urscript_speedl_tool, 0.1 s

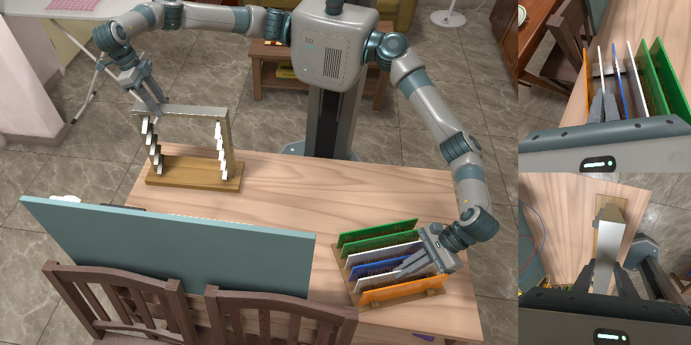R -344 775 941, 34 94 -5, 14 0 99, 44. L 360 1025 478, -58 80 -11, -20 -1 98, 4. Base. Camera 1110, -3 76 65, 100 4 0

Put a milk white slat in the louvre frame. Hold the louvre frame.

speedl(in_tool([0.005, 0.000, 0.014, 0.00, 0.00, 0.00]), a=5) # right
rq_move(188) # right
speedl(in_tool([0.033, -0.001, -0.043, 0.00, 0.00, 0.00]), a=5) # left
rq_move(255) # left
set_base([0.000, 0.000, 0.00])
